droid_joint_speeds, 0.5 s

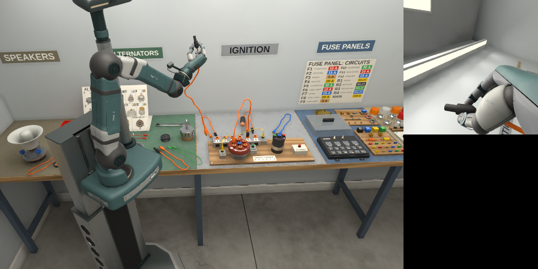R joints -83 4 125 -70 100, 97 550 1500, -51 71 49, 85 49 18, 5, tips 14 32 124, 16 59 125, 6 45 62. Torso joints 745. Base. Camera 798 -487 1895, -45 68 -58, 84 54 -2

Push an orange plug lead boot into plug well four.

[-0.01, 0.00, 0.00, 0.00, 0.00, 1.00, 0.002, 0.000, 0.001, 0.000, 0.000, 0.000, 0.000, 0.000, 0.000, 0.000, 0.002, 0.000, -0.002]
